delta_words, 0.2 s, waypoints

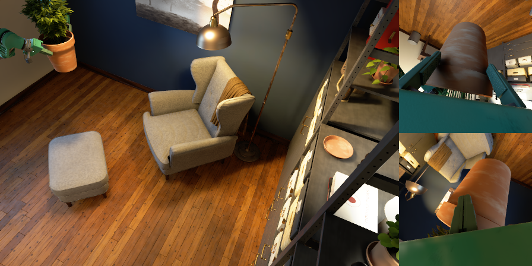R -762 983 1435, 59 64 49, -78 61 14, 0. L -771 977 1611, 10 77 -63, 99 -2 13, 104. Base. Camera 2413, 7 74 67, 100 -10 0

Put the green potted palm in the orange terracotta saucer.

R right 3 up 5 away 11 tipaway 1 ccw 1 tipright 1 L left 1 up 11 near 12 tipnear 4 close 4 B601467512
